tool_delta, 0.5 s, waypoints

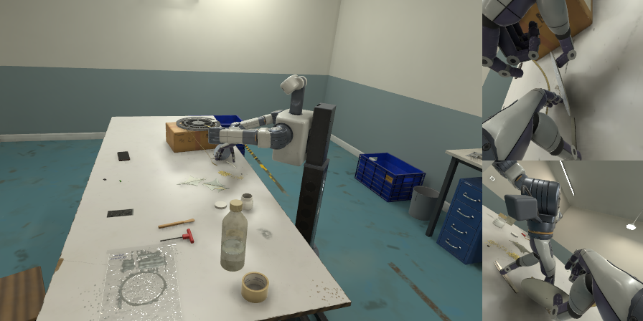R -75 722 2003, -31 71 -63, -31 -70 -64, 34, tips 16 13 110, 15 80 110, 6 44 74, -10 40 66, -22 39 60. L -53 803 1926, -3 96 -27, 91 -9 -41, 96, tips 15 12 123, 21 -101 126, 4 -106 125, -12 -107 122, -28 -104 102. Base. Camera 822, 2 38 92, 100 -6 0

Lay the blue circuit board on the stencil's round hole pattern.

R500500500500500500499t500500500i500500500m500500500r500500500l500500500 L501503506497499501490t500500500i502510502m500500500r500500500 B500500500
